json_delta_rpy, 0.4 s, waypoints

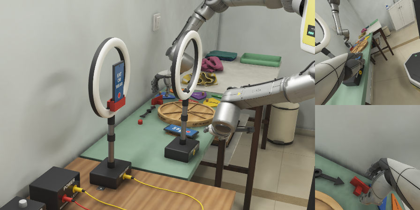R 463 -737 848, 2 -16 -99, 58 -80 14, 57, tips 13 15 134, 25 88 136, 6 88 135, -11 88 132. L 522 18 861, -5 -15 -99, 31 94 -16, 39, tips 31 -105 101, 29 -155 105, 5 -166 110, -19 -157 105. Base. Camera 1189 1157 1490, -33 -88 -33, -94 34 4

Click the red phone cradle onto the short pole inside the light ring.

{"right": {"position": {"x": 3.2, "y": -5.4, "z": -1.4}, "rotation": {"roll": -0.1, "pitch": -1.1, "yaw": -1.3}, "thumb": {"thumb_x": -0.1, "thumb_y": -0.2, "thumb_z": 0.0}, "index": {"index_x": 0.0, "index_y": 0.2, "index_z": 0.0}, "middle": {"middle_x": -0.1, "middle_y": -0.5, "middle_z": 0.0}, "ring": {"ring_x": 0.0, "ring_y": 0.2, "ring_z": 0.0}}, "left": {"position": {"x": 0.0, "y": 0.0, "z": 0.1}, "thumb": {"thumb_x": 0.2, "thumb_y": 0.0, "thumb_z": 0.2}, "index": {"index_x": -0.1, "index_y": 0.1, "index_z": 0.1}, "middle": {"middle_x": 0.0, "middle_y": -0.5, "middle_z": 0.2}, "ring": {"ring_x": 0.1, "ring_y": 0.0, "ring_z": 0.0}}, "base": {"forward": -0.2, "left": 0.0, "turn_left": 0.0}}
